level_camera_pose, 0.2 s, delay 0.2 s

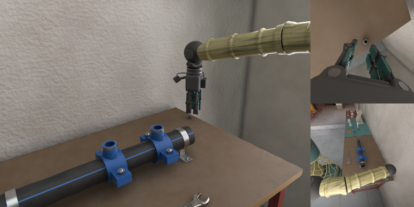R 145 397 931, -1 100 0, 36 0 93, 36. Camera 453, -2 37 93, 100 4 0
R536599483499600500536500593036

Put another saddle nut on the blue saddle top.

R537603484500600501535499594036
